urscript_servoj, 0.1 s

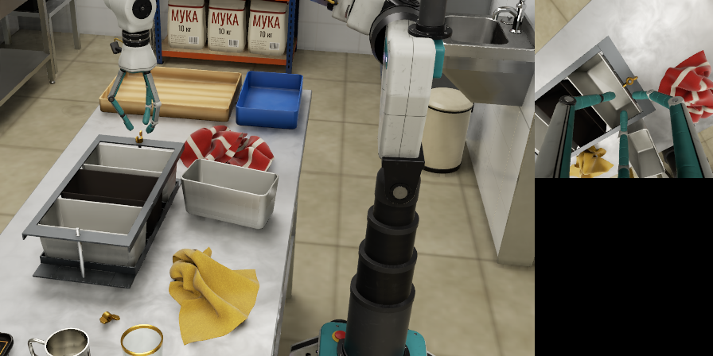R joints 107 21 -108 70 -72 83 22, 614 -34 170, 0 0 -100, -91 -41 0, 38, tips 0 -25 199, 22 12 200, -22 12 200. Torso joints 367. Base. Camera 173 1416 926, 8 -85 -51, -99 -11 3
servoj([1.8699, 0.3657, -1.8894, 1.2232, -1.2594, 1.4533, 0.3772])
rq_move(200)
set_thumb([0.000, -0.025, 0.199])
set_index([0.022, 0.012, 0.200])
set_middle([-0.022, 0.012, 0.200])
set_torso([0.367])
set_base([0.000, 0.000, 0.0000])

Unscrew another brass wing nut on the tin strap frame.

servoj([1.8767, 0.3928, -1.9155, 1.2049, -1.2471, 1.4448, 0.6515])
rq_move(201)
set_middle([-0.021, 0.012, 0.199])
